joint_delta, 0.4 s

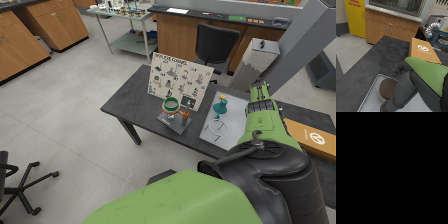R joints 35 53 22 -63 112, 346 -789 49, 23 -26 -94, -76 -65 0, 53, tips 15 1 125, 15 93 126, 6 44 74, -10 40 66. Torso joints 684. Base. Camera 117 -26 667, 53 -20 -83, -35 -94 0

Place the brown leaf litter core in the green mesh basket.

R501500500499500494t500504500i500494500m500500501r500500500 B500500500
